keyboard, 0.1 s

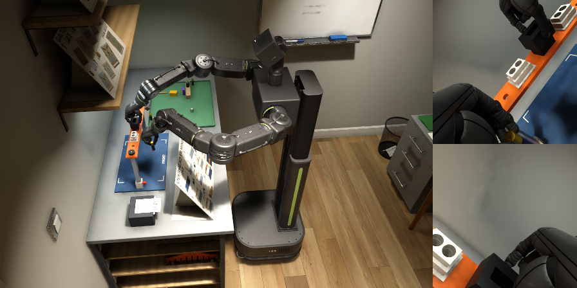R -415 1104 1317, -1 100 0, -100 -1 -5, 23, tips 12 14 104, 12 61 105, 6 38 53, -8 36 47, -18 35 43. L -310 1103 1166, 0 100 0, 98 0 -20, 6, tips 13 -28 104, 20 -48 106, 5 -46 105, -9 -36 47, -19 -35 42. Base. Camera 1386, -1 69 72, 100 2 0

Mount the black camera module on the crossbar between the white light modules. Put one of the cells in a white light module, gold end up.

R> f2 x15 L> x6
